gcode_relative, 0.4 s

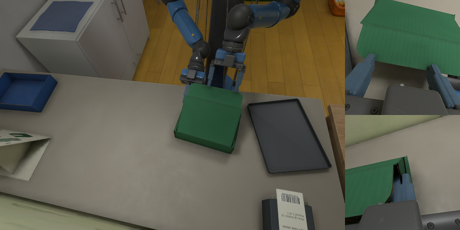R 489 -84 112, 94 -8 -33, -10 -99 -4, 2. L 435 44 172, 57 -4 -82, -6 -100 1, 88. Base. Camera 877 21 719, -45 -20 -87, -26 96 -9

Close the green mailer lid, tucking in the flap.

T1 G91 G1 X0.8 Y-1.0 Z0.3 A-0.1 B0.2 C0.4 S14.0
T2 G91 G1 X0.2 Y0.1 Z-6.6 A0.0 B-1.0 C-0.1 S88.3
